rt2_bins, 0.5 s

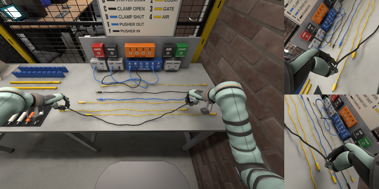R 431 -243 101, 3 -5 -100, 90 43 1, 6, tips 13 30 104, 21 47 106, 5 49 105. L 404 389 99, 3 5 -100, -91 41 -1, 6, tips 12 -31 105, 21 -48 105, 5 -50 105. Base. Head 0 45. Camera 123 4 553, 63 0 -78, 0 -100 0

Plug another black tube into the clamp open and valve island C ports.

0 132 127 126 128 129 128 255 128 128 128 128 128 128 128 128 128 132 127 127 128 129 128 255 128 128 128 128 128 128 128 128 128 211 96 128 128 128
